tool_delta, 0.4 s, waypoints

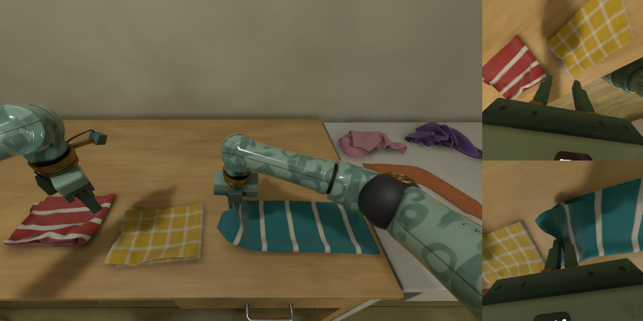R -20 523 343, -7 100 1, 100 7 -2, 8. L -351 416 282, -1 100 0, 71 0 -71, 39. Base. Head 0 45. Camera 1408, 0 71 71, 100 0 0

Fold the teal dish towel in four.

R501523460508500500498 L500500500 B500500500 E500500
